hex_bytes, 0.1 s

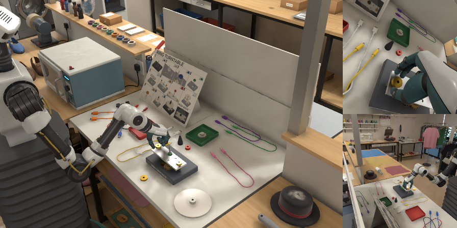R -104 1004 1282, 0 100 1, 87 0 50, 29, tips 15 25 124, 24 69 125, 6 68 125, -10 40 65, -22 40 57. Camera 1955, -2 55 83, 100 5 0

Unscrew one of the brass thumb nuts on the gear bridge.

7F88088027FF804A74C3080183E8008017CA8018007BF80080080080080B7F4815
